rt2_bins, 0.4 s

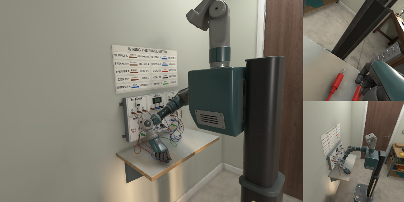R 367 26 0, 0 -2 -100, -100 6 0, 27, tips 17 17 107, 16 75 108, 7 44 74, -10 40 66, -22 39 60. Base. Camera -235 580 474, 76 -63 -15, -64 -76 -6

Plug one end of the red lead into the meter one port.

0 129 127 146 118 124 99 255 130 145 122 131 113 121 128 128 127 128 128 126 129 128 126 128 128 128
